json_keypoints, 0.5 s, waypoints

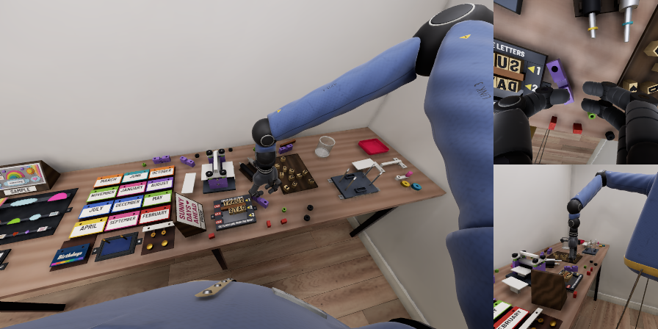R 575 3 72, 4 -7 -100, 61 -79 7, 18, tips 0 -21 158, 15 19 160, -15 20 160. Base. Camera 135 10 754, 66 12 -74, 18 -98 0
{"arm": {"points": [570.7, 11.1, 191.8, 563.5, 18.2, 70.8, 586.8, -11.8, 73.6], "thumb": [0.0, -20.9, 158.2], "index": [15.2, 19.5, 159.9], "middle": [-15.2, 20.0, 160.4]}, "base": [0.0, 0.0, 0.000]}

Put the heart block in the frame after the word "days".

{"arm": {"points": [646.2, -97.1, 179.9, 632.4, -85.3, 59.7, 660.6, -110.7, 60.0], "thumb": [0.0, -21.0, 158.3], "index": [15.2, 19.2, 159.8], "middle": [-15.2, 20.1, 160.3]}}
